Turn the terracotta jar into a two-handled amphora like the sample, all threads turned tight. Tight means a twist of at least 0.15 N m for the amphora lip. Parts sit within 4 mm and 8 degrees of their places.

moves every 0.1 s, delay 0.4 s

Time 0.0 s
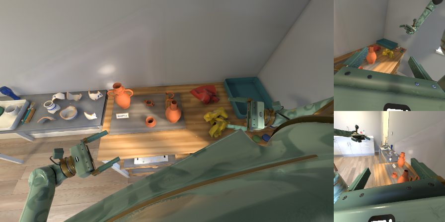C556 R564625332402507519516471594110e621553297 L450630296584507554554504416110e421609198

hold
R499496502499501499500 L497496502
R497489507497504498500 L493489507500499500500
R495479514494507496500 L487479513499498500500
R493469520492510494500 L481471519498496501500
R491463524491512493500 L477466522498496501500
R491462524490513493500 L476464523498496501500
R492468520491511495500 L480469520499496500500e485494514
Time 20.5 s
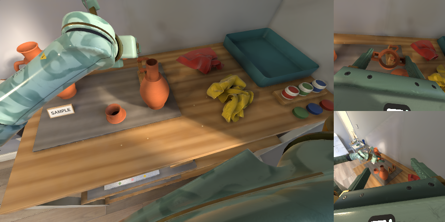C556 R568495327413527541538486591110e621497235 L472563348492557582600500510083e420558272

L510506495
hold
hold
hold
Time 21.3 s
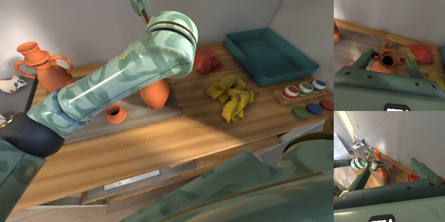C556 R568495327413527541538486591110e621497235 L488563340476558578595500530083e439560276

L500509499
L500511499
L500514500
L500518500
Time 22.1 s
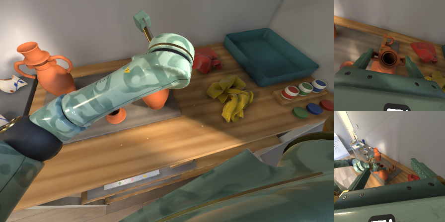C556 R568495327413527541538486591110e621497235 L488571341476558578595500530083e437563275

L500509500
hold
hold
hold
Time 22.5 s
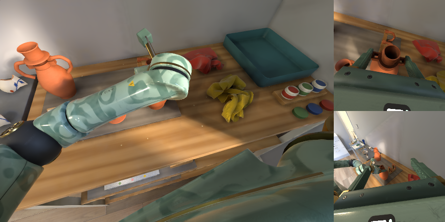C556 R568495327413527541538486591110e621497235 L488580341476558578595500530083e436566273

L500500500500500500523
hold
hold
hold
hold
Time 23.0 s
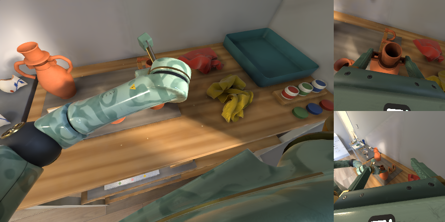C556 R568495327413527541538486591110e621497235 L488580341476557578595500530083e436566273

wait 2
R495495506502499504500 L501494494
R490490515504498508500 L503487489
R484485527507497513500 L502481486
R479480536510497517500e519522546 L498477485501499500500
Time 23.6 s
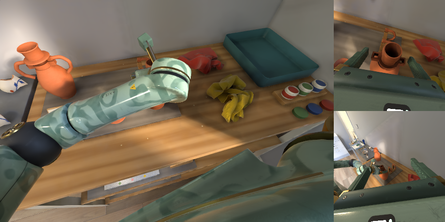C556 R568495327413527541538486591110e621497235 L488580341476557578595500530106e436566273

R475479543511498520500e517523553 L487470484502499501500
R474480547510500522500e512522556 L476465484503500502500
R474484549508503522500 L465468486504500501500
R473487549507506520500e503529558 L459477489504500501500
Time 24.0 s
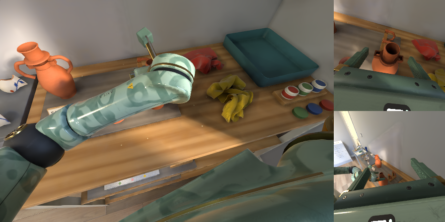C556 R563491335409512539537485592110e624500242 L489575337476557578595500530106e437567273

R473494550504508518500 L453489492503500501500
R472499550501510516500 L448499493502500501500
R471505549499511514500 L446509493
R471509546497512511494 L449517493500500501503
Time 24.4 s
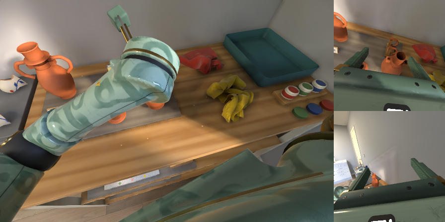C556 R553483354410480539542485589110e629509265 L479562330475553581596499529106e434569271

R472512539496511507500 L456521493
R473514532494510504500 L463520493499500500500
R475517529493510502492e466552540 L466520492
R473525530491510499500e456558539 L462525490498500499500
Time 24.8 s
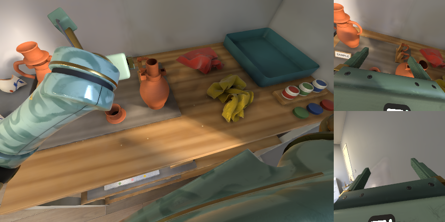C556 R541483375422461550556494583109e626524290 L458563327475551582596500529108e414570264

R467533530489510496492e452548535 L457529488497500499500
R463538525488510492500 L455530484
R463541519487509489490 L456530481498500499500
R466545512486506485500 L457529479497500499500
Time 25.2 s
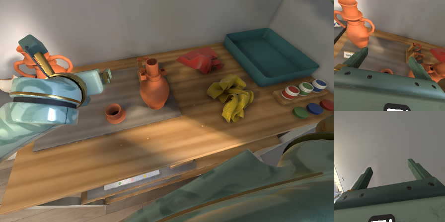C556 R529492390433464565568504573096e610549312 L440573324476553581596500529109e394571246

R469550505485503481489 L458528479
R473554497484498478500 L460526478
R476556490485494476488 L463523479499500500500
R482556484486489475500 L472516483
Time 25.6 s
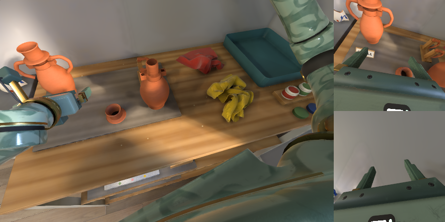C556 R514509399438487577577506563078e596557321 L422586316476556579596500529109e382569225

R487555480487485476489 L482511488
R491553476488480478500 L491505494
R492552473489477480496
R492550472491474484500
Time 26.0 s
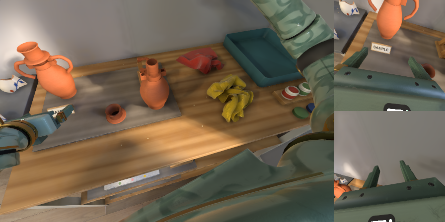C556 R504532396435524572573494568055e594552324 L407596308477557579596500529109e376565207

R491548472492472487500
R488547471493470491500
R484546471493469495500
R479545471494469499500
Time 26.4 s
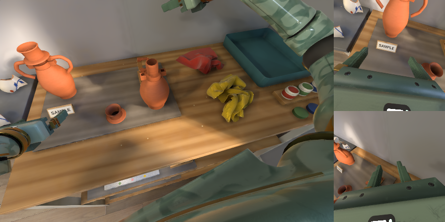C556 R500551387429550549550488586040e595550323 L404597307477557579596500529109e375564204

R476544473494470502500
R474540476495474504500
R475535480496479504500
R482527487498487503500
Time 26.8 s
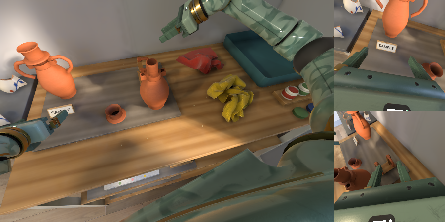C556 R493573374422562506503495600040e590555325 L404597307476557579596500529109e375564204

R490519493499494502500
R497509498
hold
R500499500
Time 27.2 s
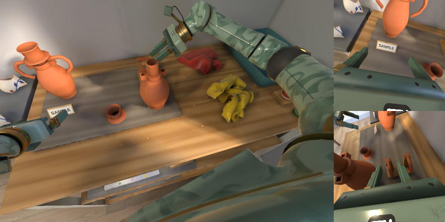C556 R484588366421558478473501596040e578562327 L404597307476557579596500529109e376564204

hold
hold
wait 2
R501498499
hold
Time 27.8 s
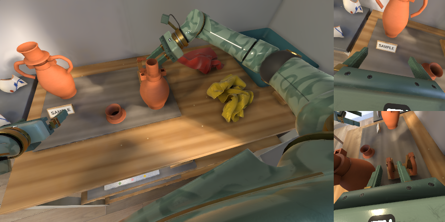C556 R483591366421557477472501596040e577564327 L404597307476557579596500529109e375564204

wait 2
R498506499501500501500
R496513498
R495517497501500501500
R495516498
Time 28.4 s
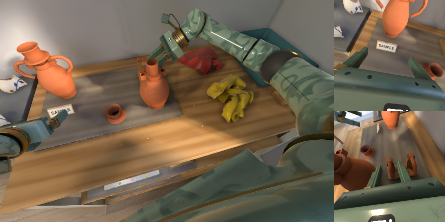C556 R483591366421557477472501596040e577563327 L404597307476557579596500529109e375564204

R496514498
R496513498
R498508498
hold
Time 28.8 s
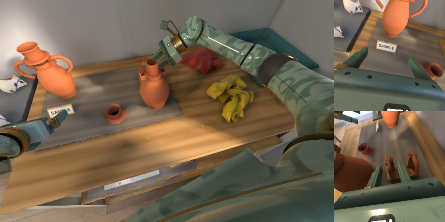C556 R481596365420556477472499596040e576566326 L404597307476557579596500529109e375564204

hold
R500499500500500500460
hold
hold
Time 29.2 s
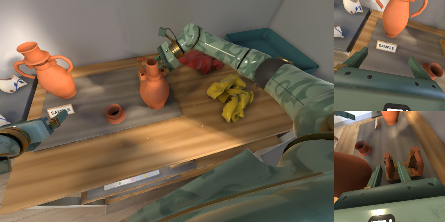C556 R480600364420556477472499596040e575568326 L404597307476557579596500529109e375564204

hold
hold
hold
R500492500
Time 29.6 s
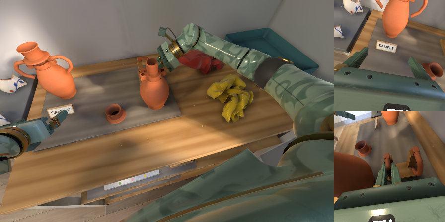C556 R480600364420556477472499596011e575568326 L404597307476557579596500529109e375564204

R501484500
R502479500
R506477498
R515472496
R526468493500499500500
R534467486
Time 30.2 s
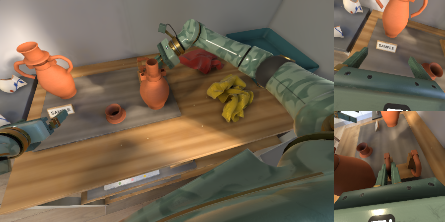C556 R480596365420556478472499596011e575567326 L404597307476557579596500529109e375564204

R538468479
R537472470499499499500
R531477464499498499500
R521484463499498499500
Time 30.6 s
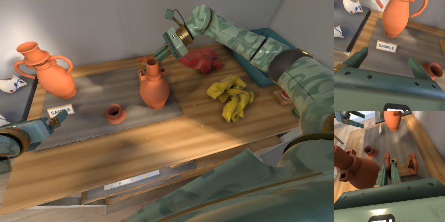C556 R490583362421556478472499596011e586561325 L404597307477557579596500529109e375564204

R511491469
R505499480
R501504490
R500504496
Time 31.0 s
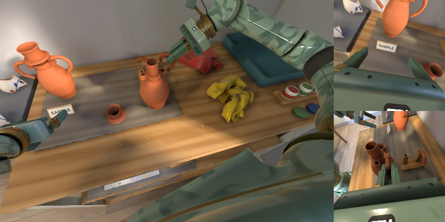C556 R502573349422557477471499596011e601554318 L404597307477557579596500529109e375564204

hold
hold
hold
R500501500501500499500
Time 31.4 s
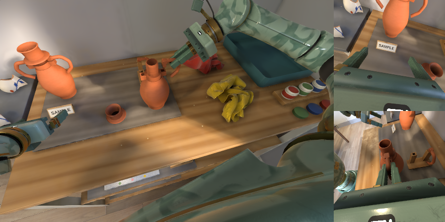C556 R503574343422557476470500595011e605554316 L404597307476557579596500529109e375564204

R498503499
R497503498501500499500
R497504499501500499500
R499504499501500499500
R500505500
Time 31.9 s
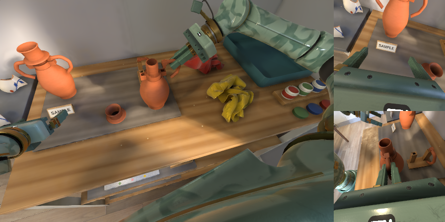C556 R503574343422558476470499595011e605554316 L404597307476557579596500529109e375564204

R500505499
R500505500
R500505500
R500505500
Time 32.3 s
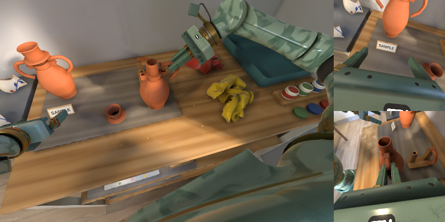C556 R502577343423559477470499595011e604554316 L404597307476557579596500529109e375564204

R500505499
R500504499
R500503499
hold
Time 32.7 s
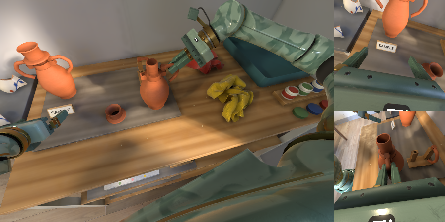C556 R502579343423559477470499595011e604555316 L404597307476557579596500529109e375564204

hold
R500499500
hold
R500500500500500500500
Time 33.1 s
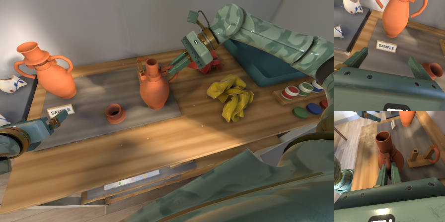C556 R502580343423559477470499595011e604556316 L404597307476557579596500529109e375564204

R500500499
R500500499500500500523
hold
R501501500
hold
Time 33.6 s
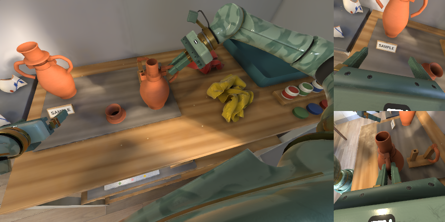C556 R502580343423559477470499595011e604556316 L404597307476557579596500529109e375564204

hold
R500500499
hold
hold
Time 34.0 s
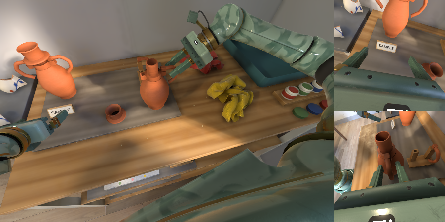C556 R502580343423559477470499595034e604556316 L404597307476557579596500529109e375564204

R506493501
R511486503
R514481507501500499500
R513480512
R507483521501500497500
R499488530501500495503
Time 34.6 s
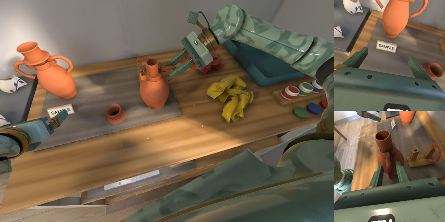C556 R503580343423559476470499595034e605555315 L404597307476557579596500529109e375564204

R486495539502501492500
R476501544502501490500
R468510543502501491500
R464517540503501492503
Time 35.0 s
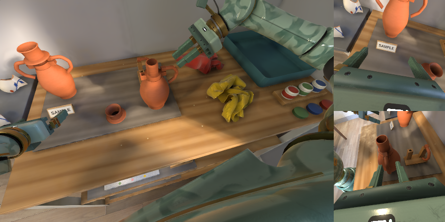C556 R508572348424561477470498595034e605552316 L404597307476557579596500529109e375564204

R461523535503502494500
R460526532502502495500
R464528526
R469527521501501498500
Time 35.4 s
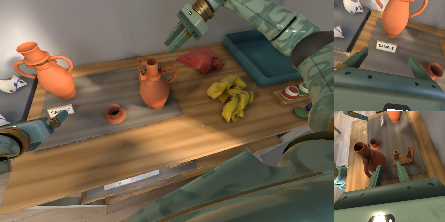C556 R498574367432571479471500596040e581551330 L404597307476557579596500529109e375564204

R480523512
R489517505
R496510501
R499504501
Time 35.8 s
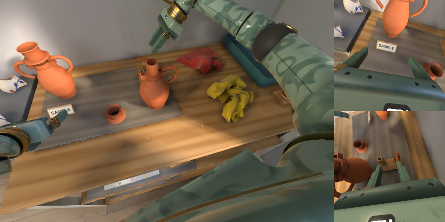C556 R484583378436575481472501596040e564551334 L404597307476557579596500529109e376564204

hold
hold
R498507499501500501500
R497514500501500502500
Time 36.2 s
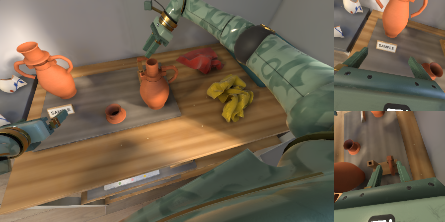C556 R478590382437575482472501596040e555552334 L404597307476557579596500529109e375564204

R496519499
R496518499
R497517498
R498514499
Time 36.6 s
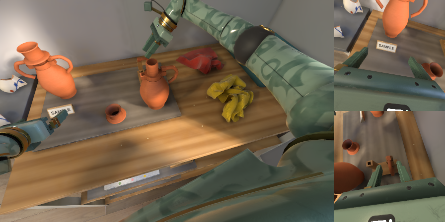C556 R477592382436575482472499596040e555554334 L404597307476557579596500529109e375564204

R499508499
R499503499
hold
R500499500500500500460
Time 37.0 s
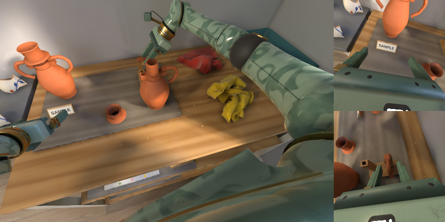C556 R476599382436574482472499596040e554556333 L404597307476557579596500529109e375564204

hold
hold
hold
hold
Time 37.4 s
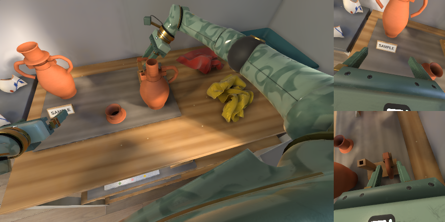C556 R475601382436574482473499596040e553557332 L404597307476557579596500529109e375564204

hold
R500492499
R500485499
R501481501
R501483505500503500500
R500485514500510500500
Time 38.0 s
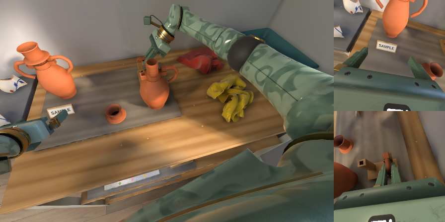C556 R475601382436574482473499596011e553557332 L404597307476557579596500529109e375564204

R497486523500517500500
R491484532500524500500
R483482538500530500500
R474478537501532500500
